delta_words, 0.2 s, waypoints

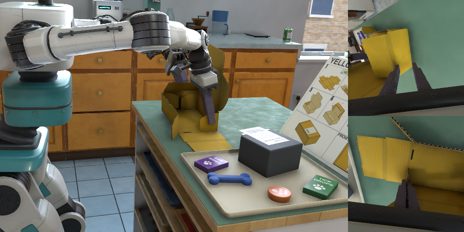R 142 387 1138, 27 96 9, -29 -1 96, 3. L 69 364 1370, 36 70 -61, -19 70 69, 38. Base. Camera 433, 2 32 95, 100 -6 0

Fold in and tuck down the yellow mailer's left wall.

R left 2 down 11 away 1 tipnear 1 ccw 1 close 3 L right 8 up 7 near 24 tipaway 1 ccw 1 tipright 1 open 3 B500500500
